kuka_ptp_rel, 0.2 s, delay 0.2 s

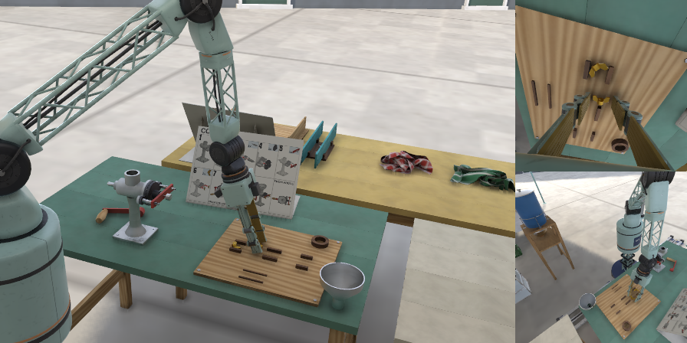R joints 39 51 120 -113 15 -23, 542 -525 30, 3 -34 -94, 100 10 0, 56. Torso joints 219. Base. Camera -891 -976 1010, 86 28 -43, 33 -94 5

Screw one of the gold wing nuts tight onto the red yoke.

GRIP(30.7)
